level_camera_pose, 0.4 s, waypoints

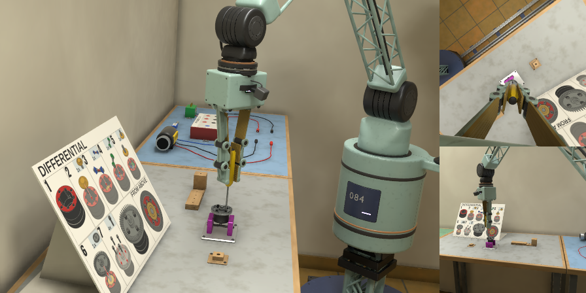R 53 420 1249, 0 100 0, -75 0 -66, 21. Base. Camera 584, 2 28 96, 100 -7 0
R513605562500600500425500434021 B500500500

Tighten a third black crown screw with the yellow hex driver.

R513605562500600500400500493000
